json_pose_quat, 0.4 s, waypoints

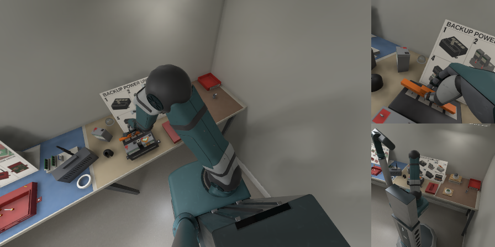R 454 371 901, -6 39 -92, 97 23 3, 7, tips 15 34 125, 21 56 126, 4 57 126. Base. Camera 8 154 1570, 53 -15 -84, -27 -96 0
{"arm": {"position": [0.454, 0.371, 0.901], "rotation": [0.148, -0.605, -0.771, -0.135], "gripper": 0.007, "thumb": [0.015, 0.034, 0.125], "index": [0.021, 0.056, 0.126], "middle": [0.004, 0.057, 0.126]}, "base": [0.000, 0.000, 0.000]}

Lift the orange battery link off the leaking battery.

{"arm": {"position": [0.454, 0.372, 0.900], "rotation": [0.147, -0.606, -0.770, -0.135], "gripper": 0.021, "thumb": [0.015, 0.026, 0.124], "index": [0.020, 0.066, 0.125], "middle": [0.004, 0.065, 0.125]}}
